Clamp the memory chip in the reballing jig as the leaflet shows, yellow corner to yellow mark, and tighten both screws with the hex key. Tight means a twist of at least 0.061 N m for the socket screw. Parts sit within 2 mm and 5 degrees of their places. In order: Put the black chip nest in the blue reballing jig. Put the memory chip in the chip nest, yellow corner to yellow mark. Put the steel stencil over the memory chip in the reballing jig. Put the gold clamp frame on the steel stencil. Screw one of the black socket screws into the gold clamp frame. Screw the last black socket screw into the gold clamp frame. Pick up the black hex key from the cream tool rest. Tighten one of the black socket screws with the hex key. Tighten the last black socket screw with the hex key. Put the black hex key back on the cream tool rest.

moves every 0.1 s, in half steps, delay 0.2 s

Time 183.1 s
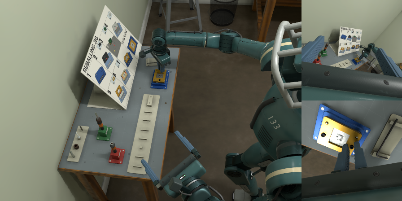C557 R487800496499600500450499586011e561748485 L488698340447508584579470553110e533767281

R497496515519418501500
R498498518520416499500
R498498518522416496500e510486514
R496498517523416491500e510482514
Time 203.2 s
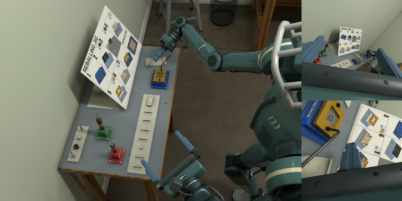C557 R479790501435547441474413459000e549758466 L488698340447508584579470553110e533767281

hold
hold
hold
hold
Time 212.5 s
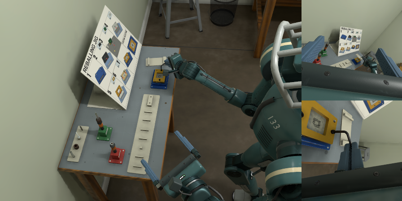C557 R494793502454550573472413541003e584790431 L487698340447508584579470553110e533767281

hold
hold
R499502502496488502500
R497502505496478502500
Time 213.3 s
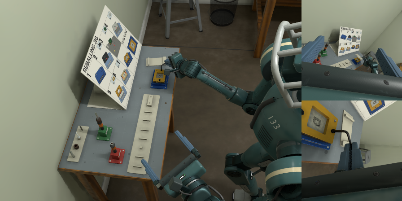C557 R493792502449551570469414541003e585790433 L487698340447508584579470553110e533767281

R483490489491462489500
R479498485491452489500e525488570
R480502484493450493500e531486572
R480504479495448497500e531484568
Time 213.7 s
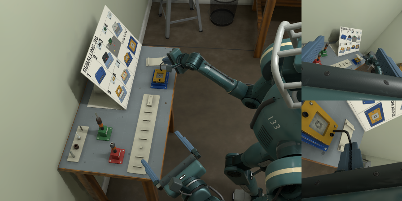C557 R491790500439558555456418537003e586789440 L488698340447508584579470553110e533767281

R480506476497448501500
R480504476499448504500
R483504476502448508500
R484502474502450511500
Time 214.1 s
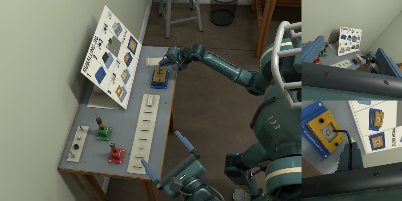C557 R486790495423560523443420516003e593785458 L488698340447508584580470553110e533767281

R489502478503460514500
R492502483501472513500
R497500491502484508500
hold
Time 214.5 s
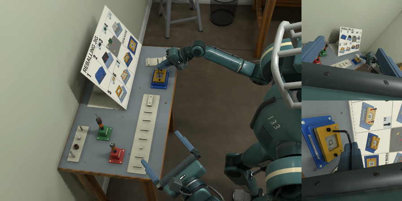C557 R483791491415553500447415499003e597781465 L488698340447508584580470553110e533767281

hold
hold
hold
Re505490513
Re515476535
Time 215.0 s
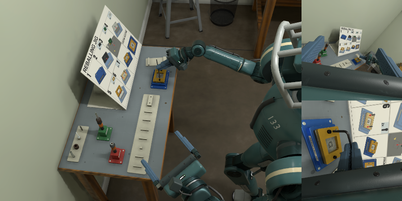C557 R483791490414551497449414496003e598781466 L488698340447508584579470553110e533767281

Re520468548
Re519464550
Re516460547
R500500500498500499500e512462540
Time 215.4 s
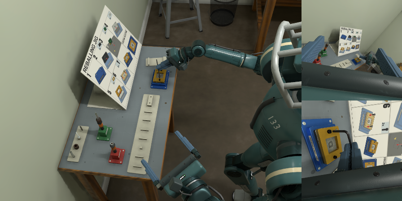C557 R483791490414551497449414496003e601776473 L488698340447508584580470553110e533767281

Re504478522
hold
hold
R497500498501492498500
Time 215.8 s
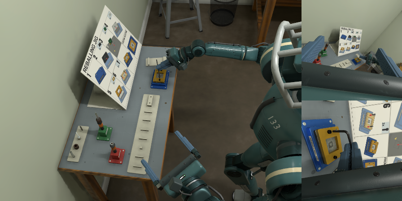C557 R483791490414551497449414497003e604769481 L488698340447508584579470553110e533767281

R492500497502480497500
R488500497504468498500
R488498497504460498500
R488498497502454501500
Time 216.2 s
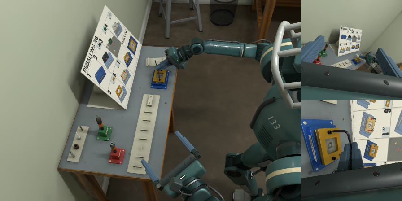C557 R482791489416553489448415491003e602767483 L488698340447508584579470553110e533767281

R489496495501456506500
R490496493501466506500
R495498494501478506500
R499498497501488503500
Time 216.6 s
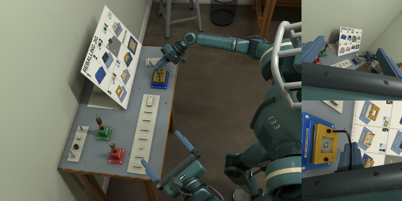C557 R479790489423552463455414474003e594763486 L488698340447508584579470553110e533767281

R500498500
hold
hold
hold
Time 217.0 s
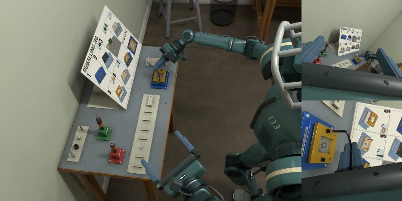C557 R479790488425551457459414470003e590763486 L488698340447508584579470553110e533767281

hold
hold
R502502501
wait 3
R498506499499496502500
R497510498497494501500
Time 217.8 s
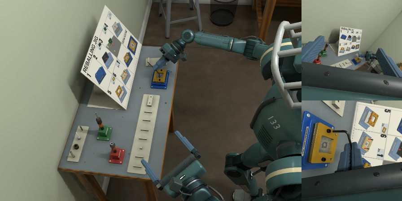C557 R479790488425551457459414471003e590763486 L488698340447508584579470553110e533767281

R497510498
R498506499500498500500
hold
hold
